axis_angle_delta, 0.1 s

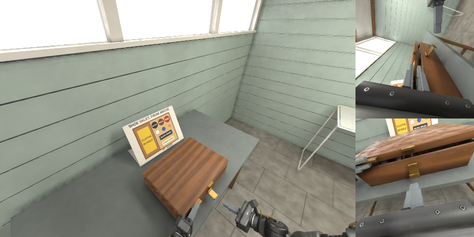R 437 -245 68, 64 65 -42, 71 -70 0, 0. L 407 -87 117, 82 -57 0, -3 -4 -100, 8. Base. Head 0 35. Camera 137 0 813, 82 0 -58, 0 -100 0

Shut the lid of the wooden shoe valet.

right position: 0.8 0.6 -1.8; rotation: -0.74 0.27 -0.61 0.2; gripper: 0.0
left position: 0.1 0.0 -0.5; rotation: 0.73 -0.68 0.00 0.7; gripper: 0.6
base: 0.0 0.0 0.0
